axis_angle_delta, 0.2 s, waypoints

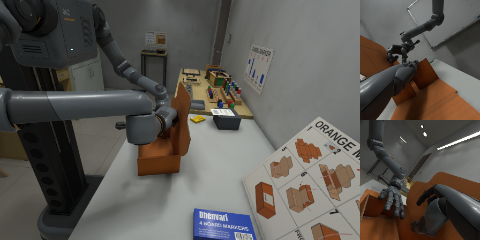R 483 -162 923, 18 55 -82, 30 76 58, 25, tips 17 18 124, 26 75 125, 6 44 75, -13 40 66. L 418 -64 804, -6 -60 -80, -13 80 -58, 27, tips 53 -104 74, 33 -142 97, 6 -153 101, -22 -143 99. Base. Camera 519 -720 1249, 2 88 -47, 100 3 8

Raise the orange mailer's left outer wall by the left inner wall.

right position: 1.9 0.2 -0.5; rotation: -0.80 0.34 -0.50 0.2; gripper: 2.5; thumb: 0.0 0.0 0.0; index: 0.1 0.0 0.0; middle: 0.0 0.0 -0.1; ring: 0.0 0.0 0.0
left position: -0.1 0.2 -0.8; rotation: 0.43 0.90 0.03 1.2; gripper: 2.7; thumb: -0.1 0.0 0.0; index: 0.0 0.0 0.0; middle: 0.0 0.1 0.1; ring: 0.0 0.4 0.3
